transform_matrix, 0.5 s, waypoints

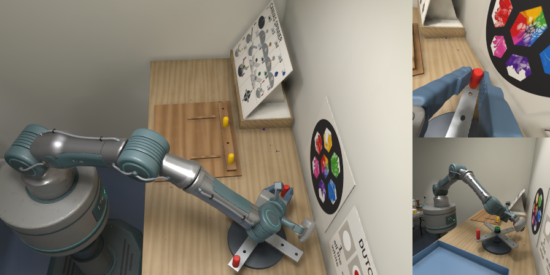R 820 -46 138, 46 70 -54, 83 -55 -1, 20. Base. Camera 547 -657 1260, 0 60 -80, 100 0 0
matrix: 0.307 0.832 0.462 0.820 0.446 -0.555 0.703 -0.046 0.841 -0.010 -0.541 0.138; gripper: 0.020
base: 0.000 0.000 0.000

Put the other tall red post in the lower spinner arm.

matrix: 0.307 0.832 0.462 0.811 0.445 -0.555 0.703 -0.059 0.841 -0.010 -0.541 0.128; gripper: 0.000
